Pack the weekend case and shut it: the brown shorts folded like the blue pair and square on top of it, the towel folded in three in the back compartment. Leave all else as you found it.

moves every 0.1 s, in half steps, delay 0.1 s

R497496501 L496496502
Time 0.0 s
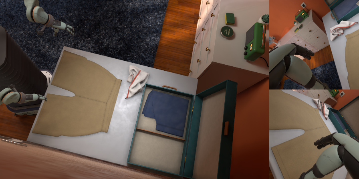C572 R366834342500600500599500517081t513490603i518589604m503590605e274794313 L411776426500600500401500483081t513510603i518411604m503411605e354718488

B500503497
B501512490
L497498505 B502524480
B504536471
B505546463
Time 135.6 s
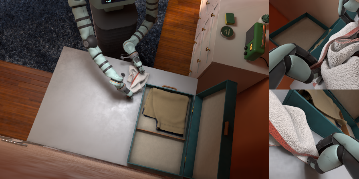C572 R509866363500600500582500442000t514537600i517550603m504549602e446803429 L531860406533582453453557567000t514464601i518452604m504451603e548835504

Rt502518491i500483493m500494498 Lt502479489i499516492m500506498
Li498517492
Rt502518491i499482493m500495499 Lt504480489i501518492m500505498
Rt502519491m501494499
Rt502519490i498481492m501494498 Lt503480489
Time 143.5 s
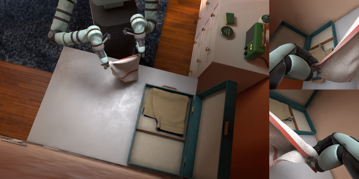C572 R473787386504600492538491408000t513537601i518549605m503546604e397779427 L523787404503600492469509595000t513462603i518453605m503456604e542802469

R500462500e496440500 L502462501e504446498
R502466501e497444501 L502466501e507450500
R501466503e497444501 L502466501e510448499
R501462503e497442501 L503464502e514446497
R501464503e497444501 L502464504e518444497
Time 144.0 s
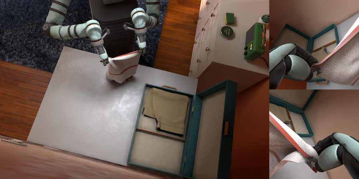C572 R472777386504600492538491408000t513537601i518549605m503546604e396767428 L523777404503600492469509595000t513462603i518453605m503456604e545791469

R501462503e498442499 L501462503e520440494
R501464503e498444499 L502464501e520442494
R502466501e498446499 L502468501e519444495
R502464501e498444499 L502466501e522442495
R501464503e498444499 L502464501e525438494
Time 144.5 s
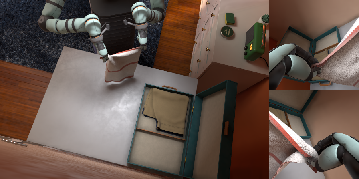C572 R473766386504600492538491408000t513537601i518549605m503546604e395753429 L523766404503600492469509595000t513462603i518453605m503456604e551777469

R501462503e498442499 L503464502e523438493
R501462503e498442496 L502462504e515442495
R501470503e497446498 L502468504e508450498
R499480502e497452498 L501480503e505460499
R499490502e498466496 L502492501e501476498
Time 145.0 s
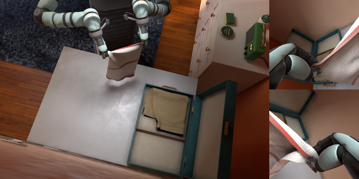C572 R473756386504600492538491408000t513538601i518549605m503546604e393739429 L523755404503600492469509595000t513462603i518453606m503456604e556763469

Re500482496 Le496490495
hold
hold
hold
hold
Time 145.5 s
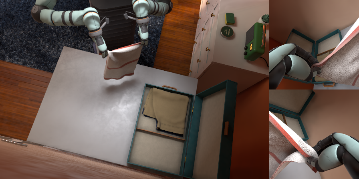C572 R473755385504600492538491408000t513537601i518549605m503546604e393736429 L523754404503600492469509595000t513462603i518453606m503456604e557760470

hold
hold
L501500503
hold
hold
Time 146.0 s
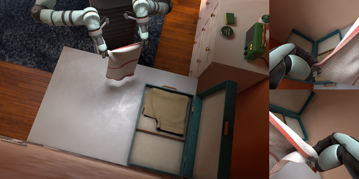C572 R473755385504600492538491408000t513538601i518549605m503546604e393736429 L523754404503600492469509595000t513462603i518453606m503456604e557760470

hold
hold
hold
hold
hold
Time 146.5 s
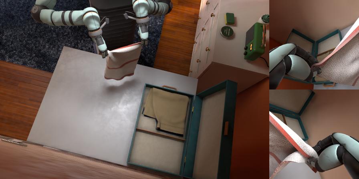C572 R473755385504600492538491408000t513537601i518549605m503546604e392736429 L523754404503600492469509595000t513462603i518453606m503456604e557760470

hold
hold
hold
hold
hold
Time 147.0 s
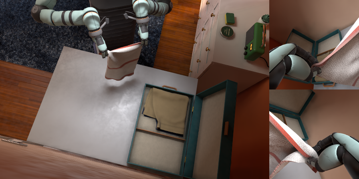C572 R473755385504600492538491408000t513538601i518549605m503546604e392736429 L523754404503600492469509595000t513462603i518453605m503456604e557760470

hold
hold
hold
hold
hold
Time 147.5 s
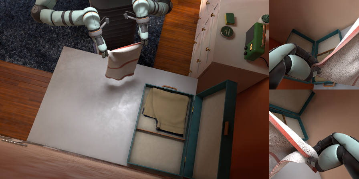C572 R473754385504600492538491408000t513537601i518549605m503546604e392736429 L523754404503600492469509595000t513462603i518453606m503456604e557760470

hold
hold
hold
hold
hold
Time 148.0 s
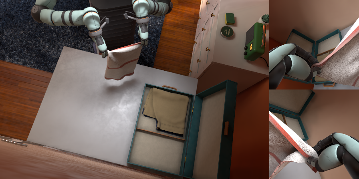C572 R473754385504600492538491408000t513537601i518549605m503546604e392736429 L523754404503600492469509595000t513462603i518453606m503456604e557760470

hold
hold
hold
hold
hold
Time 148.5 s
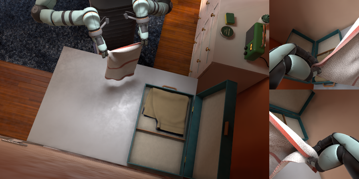C572 R473754385504600492538491408000t513537601i518549605m503546604e392736429 L523754404503600492469509595000t513462603i518453606m503456604e557760470

hold
hold
hold
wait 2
B499500498
B497502488
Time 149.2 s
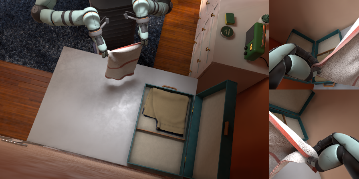C572 R472754385504600492538491408000t513538601i518549605m503546604e392736429 L523754404503600492469509595000t513462603i518453606m503456604e557760470

B495505474
B492508461
L505500508500500500500 B489511449
L505500508 B487513439
B486514433
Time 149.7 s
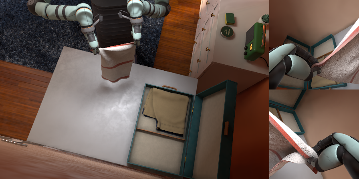C572 R457755392503600492525491404000t513537601i518549605m503546604e383736450 L509754404502600492482508598000t513462603i518453605m503456604e552761464

B485515430
B485515429
B486514432
B487513438
B489511446
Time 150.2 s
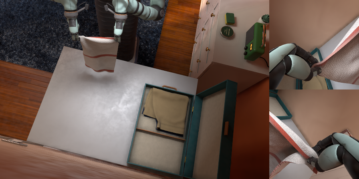C572 R434754410501600491501491400000t513537601i518548605m503546604e376736480 L487754408500600491506509599000t513462603i518453606m503456604e543760457

B491508458
B494506471
B497503485
hold
hold
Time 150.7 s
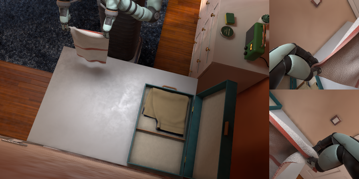C572 R422754423499600491487491401000t512537601i518548605m503546604e375736500 L475754413499600491520509598000t513462603i518453606m503457604e537760453

hold
hold
hold
hold
hold
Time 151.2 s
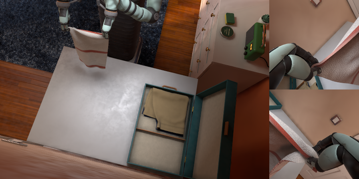C572 R422754422499600491487491401000t512537601i518548605m503546604e374736500 L475754413499600492520508598000t513462603i518453606m503457604e537760453

hold
hold
L502502501
hold
hold
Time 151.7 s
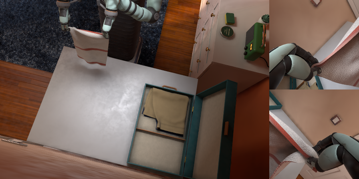C572 R422755422499600491487491401000t512537601i518548605m503546604e374736500 L475754413499600492520508598000t513462603i518453606m503457604e537760453

R504502505500496500500 L503504502
R506506506500492500500 L505506503
R505508508502490501500 L507508504
R504508509502488501500 L507510504500502500500
R506510509502484501500 L506512506
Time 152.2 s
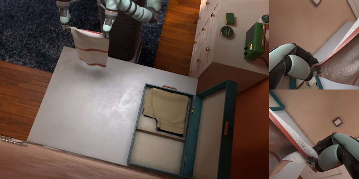C572 R423755423500600492492492401000t512537601i518548605m503546604e374736501 L475755413499600492520509598000t513462603i518453606m503457604e538761453

R505512510502482501500 L508512507500502500500
R507512511503482499500 L509512505
R507512511503482499500 L507512504
R507512511503482502500 L507514504500502500500
R508512510503482502500 L509514505
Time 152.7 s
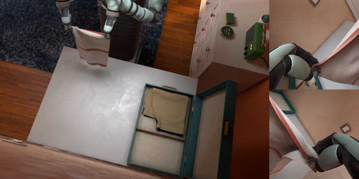C572 R424758425501600494509494401000t513537601i518548605m503546604e373738504 L476758415499600492522509597000t513462603i518453606m503457604e540763454

R508512510503482499500 L509512505
R505512510503482499500 L509512505499502502500
R505512510502482501500 L508514507
R507510511502482501500 L508514507500502500500
R507512511502482501500 L509512505
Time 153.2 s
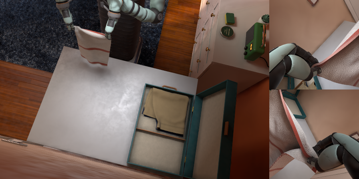C572 R425761428500600496526496403000t513537602i518549605m503546604e372739506 L478761416498600491523509597000t513462603i518453606m503457604e544764456

R505512510503482499500 L507512504500502500500
R505512510504482500500 L507514504
R506512509503484502500 L509514505
R506512509502484501500 L509512505500502500500
R505510510502486501500 L507510504
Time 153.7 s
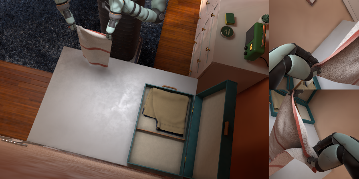C572 R427764430500600499541499409000t513537602i518549605m503546604e372740507 L479764417498600491525509596000t513462603i518453606m503457604e546766457

R505508508502488501500 L505508503
R503506507502492501500 L505506503
Rt503523488
hold
Ri498478490
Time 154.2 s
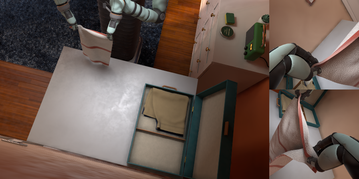C572 R428765432500600500550500413000t513537602i518549605m503545604e372741508 L480766418498600491526509596000t513462603i518453606m503457604e548766457

hold
Rt503523487
Rm501491496
hold
hold
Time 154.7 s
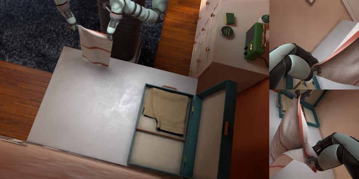C572 R428765432500600500550500413000t514538602i519549606m503546604e372741508 L480766418498600491526509596000t513462603i518453606m503457604e548766457

hold
hold
hold
hold
hold
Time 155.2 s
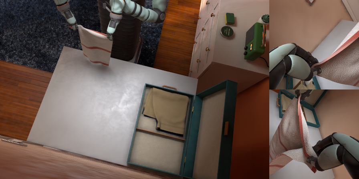C572 R428765432500600500550500413000t514538602i519549606m504546605e372741508 L480766418498600491526509596000t513462603i518453606m503457604e548766457

hold
hold
hold
hold
hold
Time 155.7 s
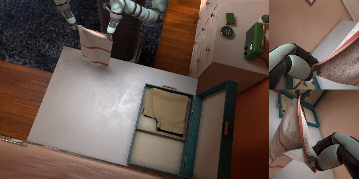C572 R428765432500600500550500413000t514538602i519549606m504546605e372741508 L480766418498600491526509596000t513462603i518453606m503457604e548766457

R501508498 L501508498
R502516497 L500516496
R501522494501498498500 L500522493
R501526491 L499526490
R500528488 L498528487501502503500
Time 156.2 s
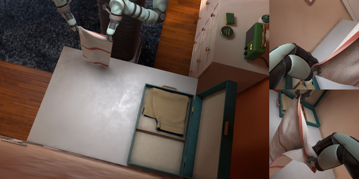C572 R428768430500600500550500413000t514537602i519549606m504546605e373743507 L479768417498600491526509596000t513462603i518453606m503457604e549767457

R499528486 L497528486
R500528484 L496530484
R499528483i497478489 L497530482
R495528481e515516490 L497528482
R495528481 L496526479
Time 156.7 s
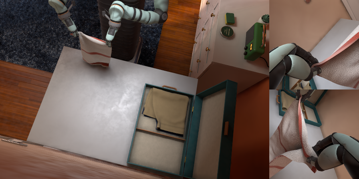C572 R427776426501600501550500414000t514537602i519549606m504546605e376747506 L478776412497600492526509596000t513462603i518453606m503457604e551766457

R495528481 L495526478
R495526478 L495526478
R496524476 L496526476
R495524478 L496526476
R495526478 L496524479e497486489
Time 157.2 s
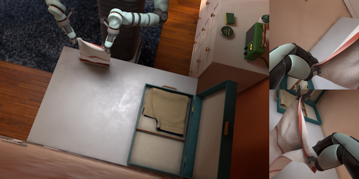C572 R425783419501600501550500414000t514537602i519549606m504546605e380751503 L476783405498600492527508596000t513462603i518453606m503457604e551765456

R495526478 L496524479e496486488
R495524478 L496526476
R495524478 L495526478
R495524478 L495524478
R495526478 L496524476
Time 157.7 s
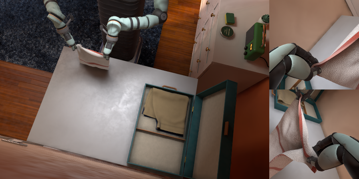C572 R423790412501600501550500414000t514537602i519549606m504546605e384753500 L474790399497600492527508596000t513462603i518453606m503457604e550763454

R495526478 L497524477
R495524478 L497524477
R495524478 L495524478
R495524478 L495526478
R495524478 L495526478
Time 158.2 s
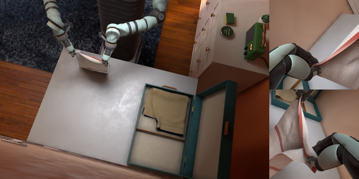C572 R421797406501600501550500414000t514537602i519549606m504546605e390754495 L472796392497600492526508596000t513462603i518453606m503457603e546761453

R495524478 L496522479
R495522481 L498520480
R499518483 L498520485
R497514486 L497516486
R498512492 L499512490
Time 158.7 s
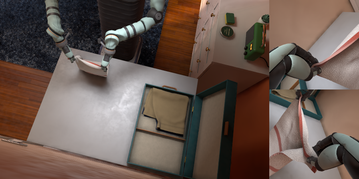C572 R420803399501600501550500414000t514537602i519549606m504546605e396754490 L471803386497600492527508596000t513462603i518453606m503457603e542759452

R499508497 L500508496
R500502500
hold
hold
hold
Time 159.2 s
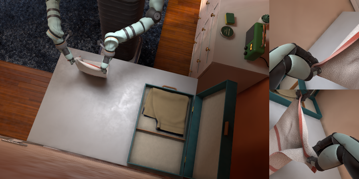C572 R419804398500600500550500414000t514537602i519549606m504546605e397753489 L470804384497600492527509596000t513462603i518453606m503457603e540759452

hold
hold
hold
hold
hold
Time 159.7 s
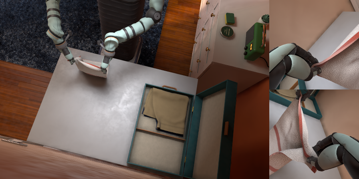C572 R419804398500600500550500414000t514537602i519549606m504546605e397753489 L470804384497600492527509596000t513462603i518453606m503457603e540759452

hold
hold
hold
R502500501497498501500
R501500498496494502500 L501500498497500501500
R501502498494492506500 L499500497
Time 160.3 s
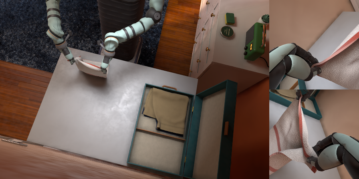C572 R419804398500600499551499414000t514537602i519549606m504546605e397754489 L470804384497600492527509596000t513462603i518453606m503457603e540759452

R501502498491490506500 L499502497497498501500
R501500498490488508500 L499502497
R501500498490486508500 L499500497496500500500
R502502497490486508500 L500500496495500501500
R502502497490486508500 L500502496496500502500
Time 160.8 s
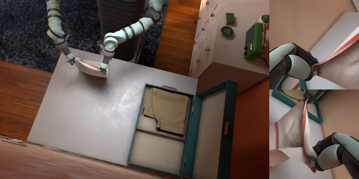C572 R419804396494599491561497421000t514537602i519549606m504545605e397754489 L469804383497599488526512596000t513462603i518453606m503457603e539759452

R501502498490486508500 L500502496497500501500
R501500498490486508500 L499500497497500501500
R499500497490486508500 L499500497495500501500
R500502496490486508500 L498502496
R502502497490486508500 L500502496497500501500
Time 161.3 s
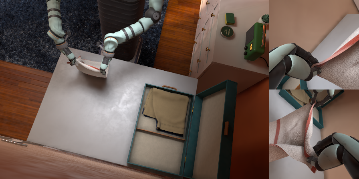C572 R419804394487597479572495431000t514538602i519549606m504545605e398755490 L469804381496599485526516595000t513462603i518453606m503457603e539759452

R501502498489486510500 L500500496496500502500
R501502498489486510500 L500502496495500501500
R501502498489486507500 L500502496
R499502497489486507500 L499500497497500501500
R500500496489486510500 L499500497496500502500
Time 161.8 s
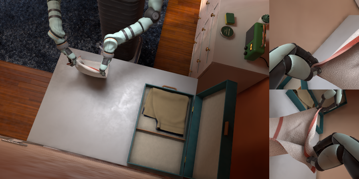C572 R419805393484594469580494441000t514538602i518549606m504545605e398756490 L468804379495598482525519595000t513462603i518453606m503457603e538758451

R500500496490486508500 L500502496495500501500
R501502498490486508500 L500502496
R501502498490486508500 L499502497497500501500
R499502497489486510500 L499502497496500502500
R499502497489486510500 L500502496496500502500
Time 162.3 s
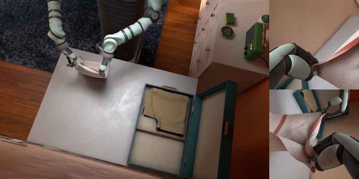C572 R419804391481588457588496452000t514538602i518549606m504545605e398756490 L468804378494598479525522594000t513462603i518453606m503457603e537758452

R499502497490486508500 L500500496496500500500
R499502497490486508500 L499500497496500500500
R501502498491488506500i498477489 L499502497
R501502498494492506500 L501502498497500501500
R500500500495494504500 L501500498
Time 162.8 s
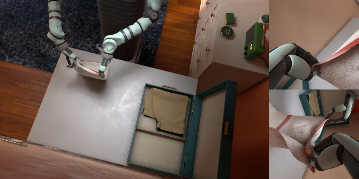C572 R418805389480583447593499464000t514538602i518549606m504545605e399757490 L467804376494597475525525593000t513462603i518453606m503457603e536758452

Rt503524487
hold
hold
hold
Rt503524486m500491495
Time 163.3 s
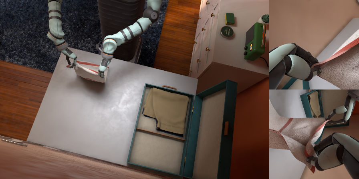C572 R418804389481582446594499465000t514538602i518549606m504545605e399757491 L467804376494597475525526593000t513462603i518453606m503457603e536758452

R502502501
hold
hold
hold
hold
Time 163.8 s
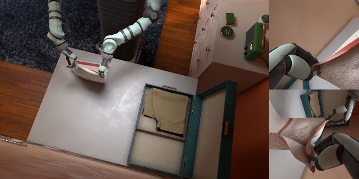C572 R418804389481582446594499465000t514538602i518549606m504545605e399757490 L467804376494597475525526593000t513462603i518453606m503457603e536758452

hold
hold
hold
hold
hold
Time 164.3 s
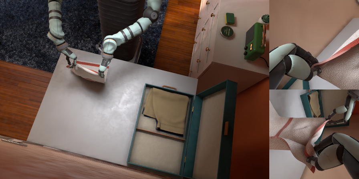C572 R418804389481582446594499465000t514538602i518549606m504545605e399757490 L467804376494597475525526593000t513462603i518453606m503457603e536758452

hold
hold
hold
hold
hold
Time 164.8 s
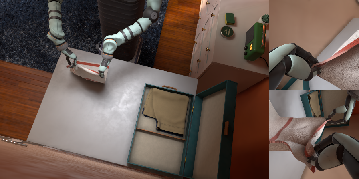C572 R418804389481582446594499465000t514538602i518549606m504545605e399757490 L467804376494597475525526593000t513462603i518453606m503457603e536758452

hold
hold
hold
hold
hold
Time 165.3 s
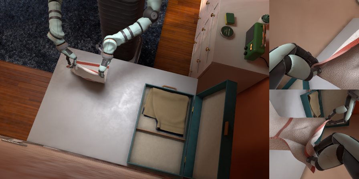C572 R418804389481582446594499465000t514538602i518549606m504545605e399757490 L467804376494597475525526593000t513462603i518453606m503457603e536758452

hold
hold
hold
hold
hold
